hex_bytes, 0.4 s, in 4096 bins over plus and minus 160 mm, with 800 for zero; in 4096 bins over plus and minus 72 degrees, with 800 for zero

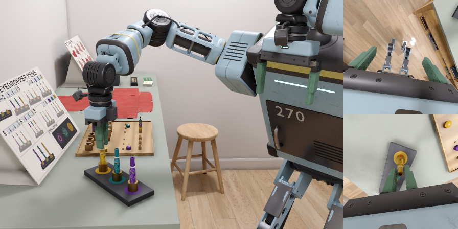R -197 415 948, 0 100 1, 25 -1 97, 19. L 259 200 757, 0 100 0, -71 0 71, 110. Base. Camera 526, 1 32 95, 100 -2 0

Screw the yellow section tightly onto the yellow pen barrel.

8068047F980A8072C2D31800800800800800800000800800800
